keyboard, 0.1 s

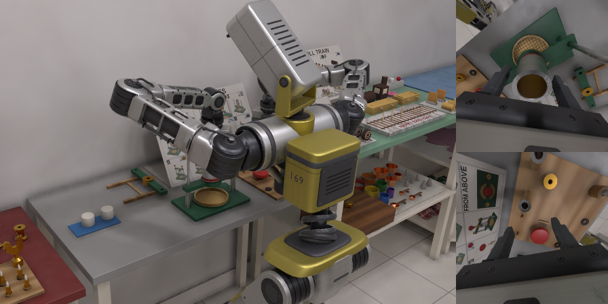R 161 735 1693, 0 100 0, 93 0 -37, 68. L -31 707 1456, 0 100 0, -99 0 11, 77. Base. Camera 854, 1 42 91, 100 -3 0

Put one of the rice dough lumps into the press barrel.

L> r14
